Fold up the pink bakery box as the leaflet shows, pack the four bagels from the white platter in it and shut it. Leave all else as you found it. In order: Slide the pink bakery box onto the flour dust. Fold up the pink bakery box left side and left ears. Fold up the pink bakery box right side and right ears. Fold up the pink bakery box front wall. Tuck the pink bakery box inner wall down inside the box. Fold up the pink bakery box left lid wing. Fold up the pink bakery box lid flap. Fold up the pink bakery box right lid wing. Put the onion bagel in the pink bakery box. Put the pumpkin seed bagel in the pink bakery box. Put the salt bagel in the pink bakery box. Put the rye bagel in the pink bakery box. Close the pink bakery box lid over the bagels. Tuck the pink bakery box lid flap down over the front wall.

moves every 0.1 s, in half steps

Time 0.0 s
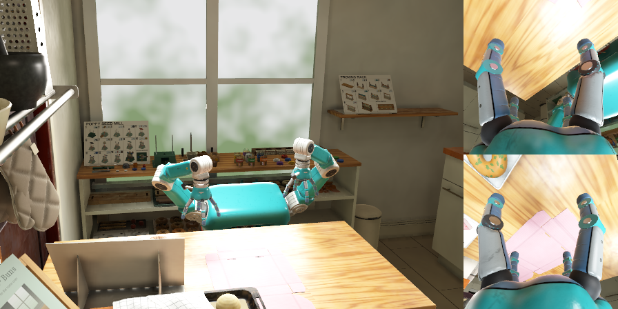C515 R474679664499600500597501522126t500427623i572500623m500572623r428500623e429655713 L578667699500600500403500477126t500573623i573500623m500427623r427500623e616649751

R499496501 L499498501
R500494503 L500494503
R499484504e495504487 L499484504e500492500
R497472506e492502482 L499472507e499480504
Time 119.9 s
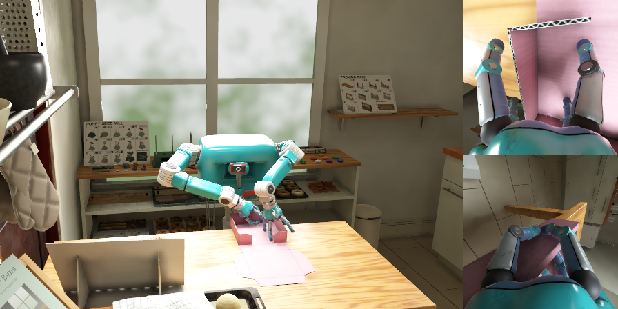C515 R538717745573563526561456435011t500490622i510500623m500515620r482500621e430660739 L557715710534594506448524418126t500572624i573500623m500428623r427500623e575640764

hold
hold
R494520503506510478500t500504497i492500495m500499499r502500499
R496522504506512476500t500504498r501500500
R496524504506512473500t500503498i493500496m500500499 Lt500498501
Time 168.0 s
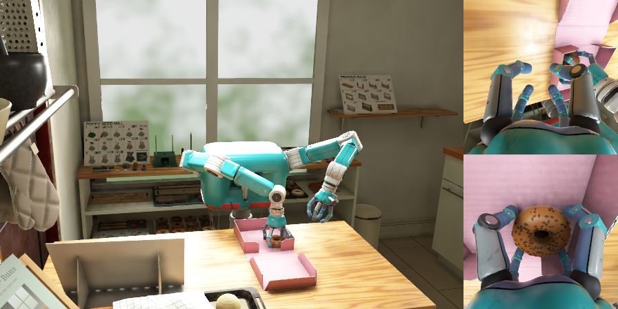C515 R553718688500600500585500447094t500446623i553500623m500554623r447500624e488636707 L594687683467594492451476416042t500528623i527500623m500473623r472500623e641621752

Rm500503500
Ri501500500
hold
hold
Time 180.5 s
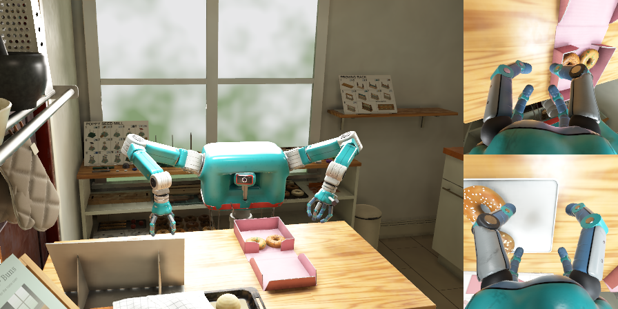C515 R429701675501600500584499446098t500444624i556500623m500556623r444500623e391626734 L594687683467594492451476416042t500528623i527500623m500473623r472500623e641621752

R379500493e471512541
R379498493
R399498495
R446498500
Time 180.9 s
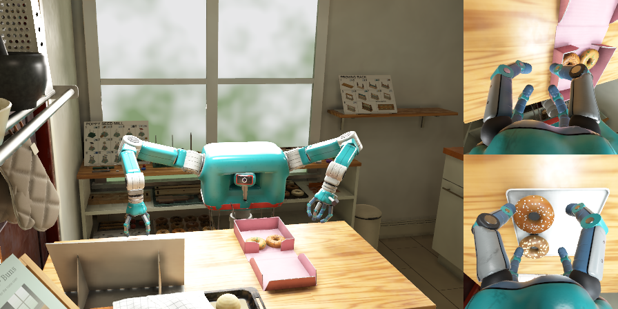C515 R404701674501600500584499446098t500444624i556500623m500556623r444500623e385629742 L594687683467594492451476416042t500528623i527500623m500473623r472500623e641622752

R486498501
hold
hold
R501524501t500494500i507500500m500506500r494500500
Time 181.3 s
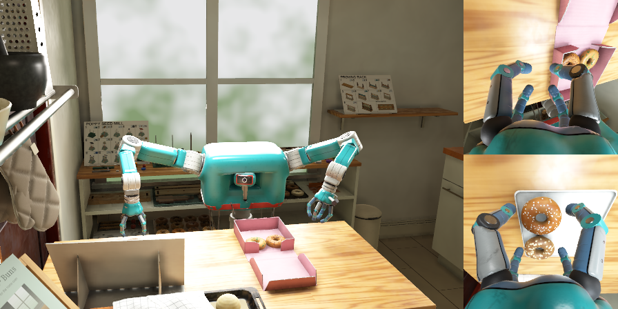C515 R402701674501600500584500446098t500444624i556500623m500556623r444500623e385630742 L594687683467594492451476416042t500528623i527500623m500473623r472500623e641621752

R504548501t500493500m500507500r493500500
R501558501
R500552500
R499542501
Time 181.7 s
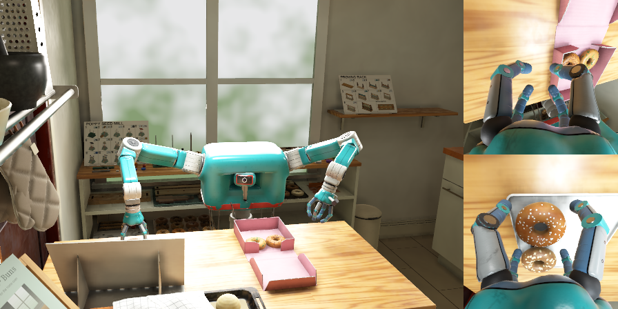C515 R403713674500600500584500446111t500438624i562500623m500562623r438500623e386632739 L594687683467594492451476416042t500528623i527500623m500473623r472500623e641621752

R500530500499500501500
R500514500
R500502503
hold
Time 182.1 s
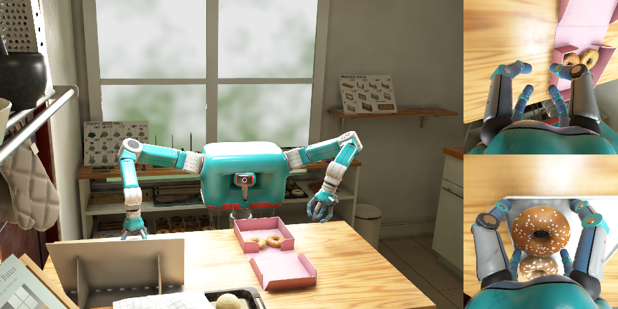C515 R403717674500600500584500446112t500437624i562500623m500562623r438500623e386632738 L594687683467594492451476416042t500528623i527500623m500473623r472500623e641621752

hold
Rt500505500i496500500m500496500r504500500 L490510466489500498500
Rt500513500i488500500m500489500r512500500 L481522432477500493500
R500498500m500489500 L476528419471500490500
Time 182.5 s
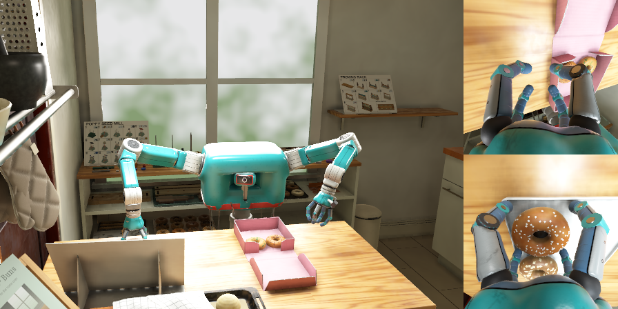C515 R403717674500600500584500446103t500442624i559500623m500559623r441500623e386632738 L592689675469594485451470418042t500528623i527500623m500473623r472500623e638623748

Ri488500500m500489500r511500500 L478526420471500490500
Rt500504500i488500500m500489500r512500500 L479526422470500491500
Rt500503500i500500499m500490500r505500500 L479528419470500491500
Rt500504500i501500500m500501500r499500500 L478528418470500491500e454516458
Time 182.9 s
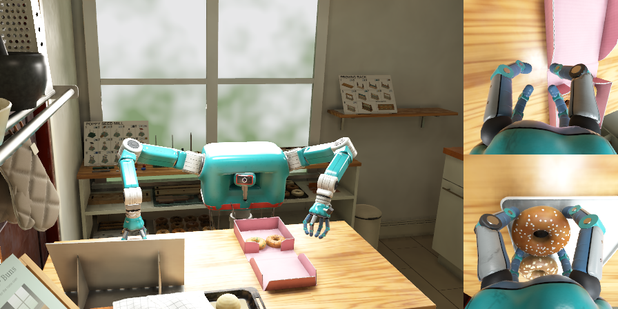C515 R403717674500600500584500446085t500450624i550500623m500549623r449500623e386632738 L588695660474591467448458425042t500528623i527500623m500473623r472500623e631627739

Rt500507500 L478526418470498491500e451520458
Rt500499500i494500501m500496500r505500500 L479524419470498491500e453528460
R499494501t500502500i487500500m500486499r513500500 L481526426473500491500
R500482500t500506499i480500498m500477497r520500498 L488514454481500494500
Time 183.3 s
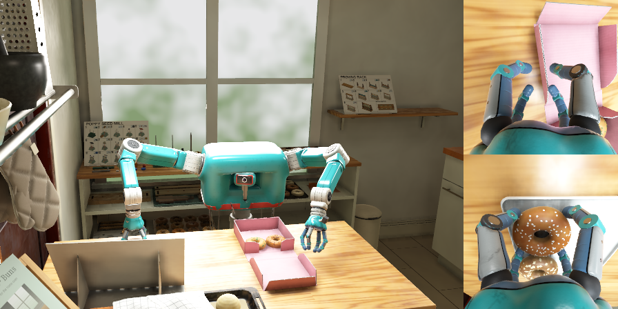C515 R403717674500600500584500446084t500452624i550500623m500550623r449500623e386632738 L583701641479583449446447435042t500528623i527500623m500473623r472500623e620633731

R501464501t500509499i480500498m500480498
R502426504r519500498 L501494501
R509400508
R542412514
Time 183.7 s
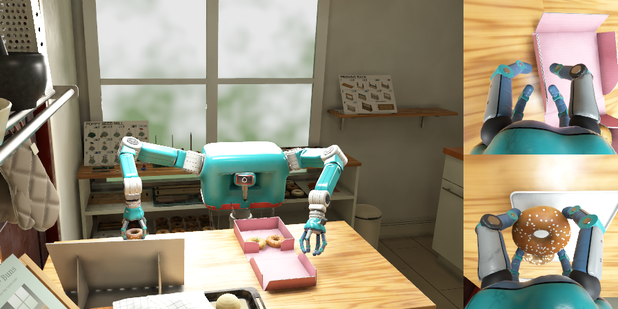C515 R403706674500600500584500446082t500453623i549500623m500548623r451500623e385630742 L582703637481581444445444438042t500528623i527500623m500473623r472500623e619634730

R579440520
R603470526
R612488529
R616496530
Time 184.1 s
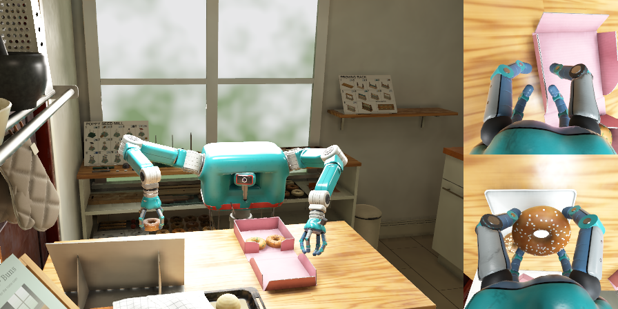C515 R424696679499600500584500446082t500453623i549500623m500548623r451500623e387628740 L582703637481581444445444438042t500528623i527500623m500473623r472500623e619634730

R616496530e532476462
R615496531e540474456
R616496533e547476451
R616498533e556476448
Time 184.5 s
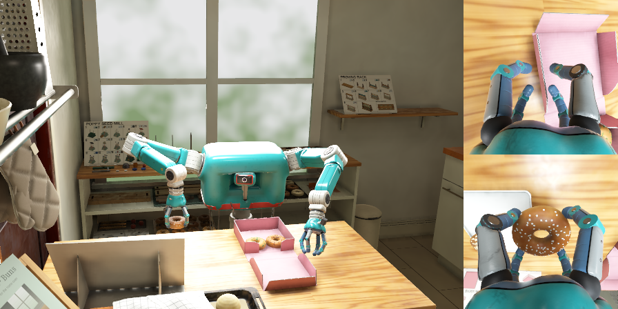C515 R449696685499600500584501446082t500453623i549500623m500548623r451500623e395623730 L582703637481581444445444438042t500528623i527500623m500473623r472500623e619633730

R616496530e565474446
R616494530500500497500e573474447
R615496531e581476450
R616496533e590480452
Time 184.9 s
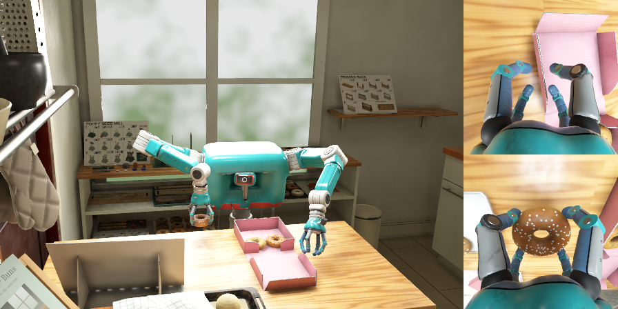C515 R471695691500600500584500446082t500453623i549500623m500548623r451500623e411617718 L582703637481581444445444438042t500528623i527500623m500473623r472500623e619633730

R615496531e594482456
R615494531e599484463
R615494531e603488470
R613496533e605492477
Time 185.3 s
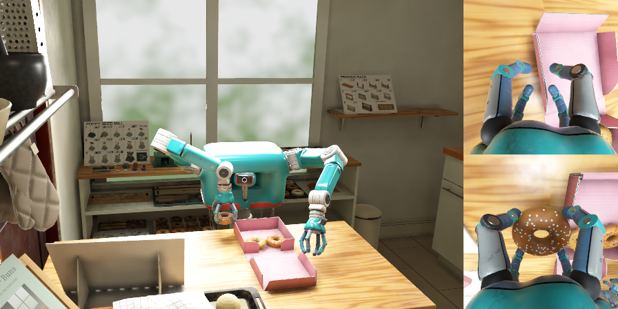C515 R499695698499600500584501446082t500453623i549500623m500548623r451500623e433613710 L582703637481581444445444438042t500528623i527500623m500473623r472500623e619634730

R615496531e607496484
R615496534501498499500e610502489
R613496533e606506496
R613494533e606508505
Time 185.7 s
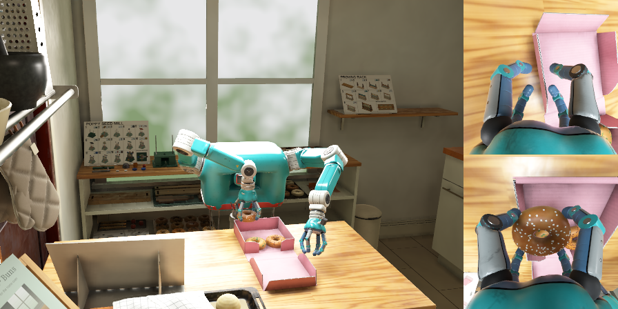C515 R524695704499600500584501446082t500453623i549500623m500548623r451500623e457613707 L582703637481581444445444438042t500528623i527500623m500473623r472500623e619633730

R612498532e604516511
R603518529e600526512
R588544526e588538510
R552576515e564548501
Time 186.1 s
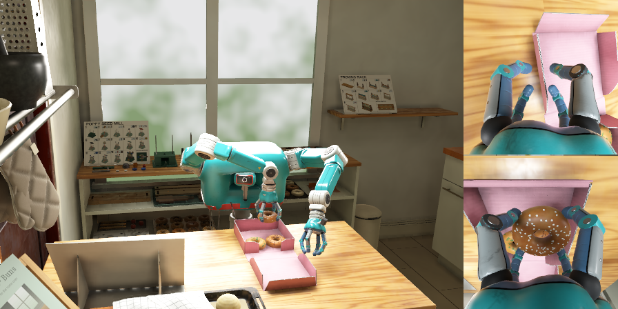C515 R547700710499600500584501446082t500453623i549500623m500548623r451500623e479619709 L582703637481581444445444438042t500528623i527500623m500473623r472500623e619633730

R519598506e538556491 L499498501
R501582501e516546488
R497550500e511528494
R499520501
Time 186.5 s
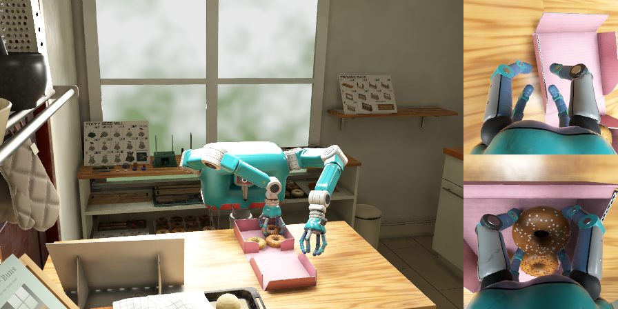C515 R549717710500600500585500447082t500453623i549500623m500548623r451500623e485628708 L582703637481581444445444438042t500528623i527500623m500473623r472500623e619633730

hold
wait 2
Rt500504500i490500500m500490500r509500500
Rt500499500i500500501m500499500r500500501
Rt500498500i502500500m500501500r499500500
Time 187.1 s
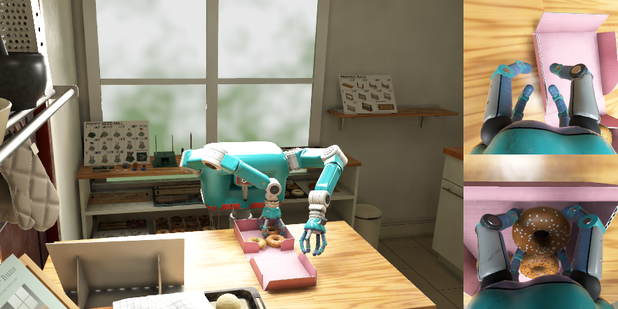C515 R549718710500600500585500447084t500452623i551500624m500549623r449500624e485629708 L582703637481581444445444438042t500528623i527500623m500473623r472500623e619634730

Rt500497500i503500500m500503500r497500500
Rt500496500i503500500m500503500r497500500
Rt500493500i506500500m500506500r494500500
Ri504500500m500505500r496500500
Ri502500500m500503500
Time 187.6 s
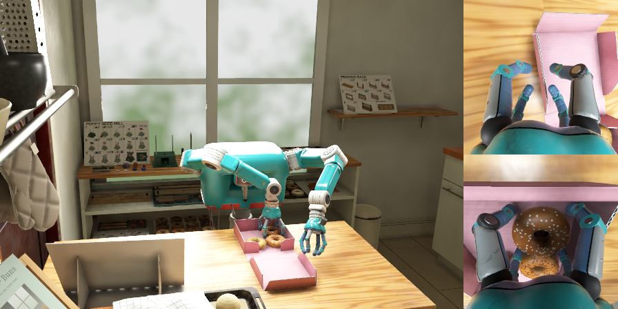C515 R549718710500600500585500447097t500445623i556500624m500555623r444500624e485629708 L582703637481581444445444438042t500528623i527500623m500473623r472500623e619634730

hold
hold
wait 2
R500470500
R499422501
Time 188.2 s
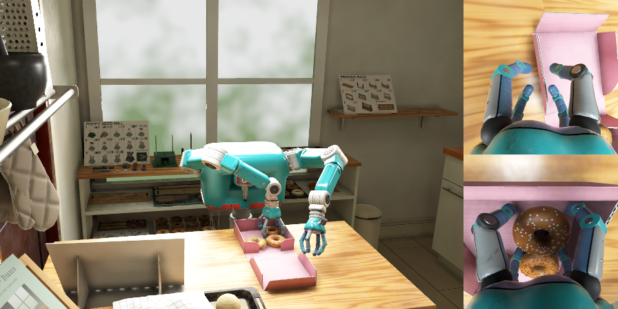C515 R549716710500600500585500447098t500444623i556500624m500555623r444500624e485628708 L582703637481581444445444438042t500528623i527500623m500473623r472500623e619634730

R478402494
R447420478e433450496
R418454463e416462488
R399480454e402478483
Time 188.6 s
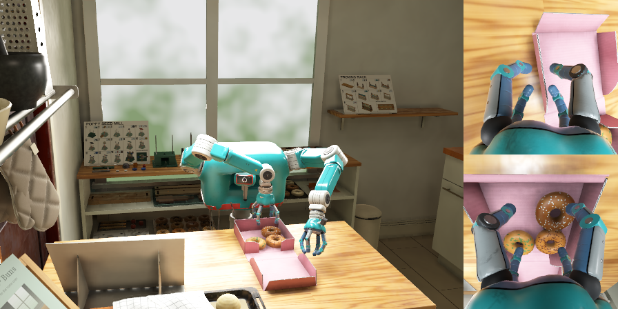C515 R539700706500600500585500447098t500444623i556500624m500555623r444500624e472618707 L582703637481581444445444438042t500528623i527500623m500473623r472500623e619633730

R392496453e396492484
R387500451e395496491
R387500451
R387500451
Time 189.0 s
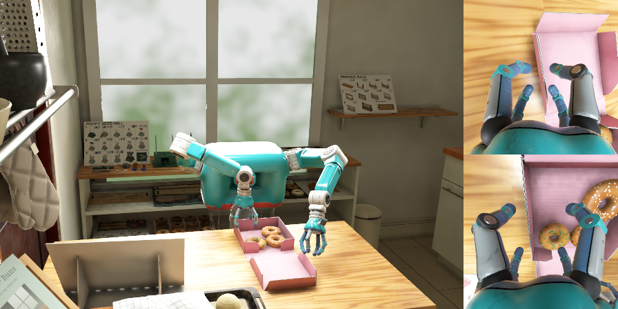C515 R514700695500600500585500447098t500444623i556500624m500555623r444500624e448617705 L582703637481581444445444438042t500528623i527500623m500473623r472500623e619634730

R390500451e404506510
R389500450e406506517
R389498450e410510521
R389498453499502501500
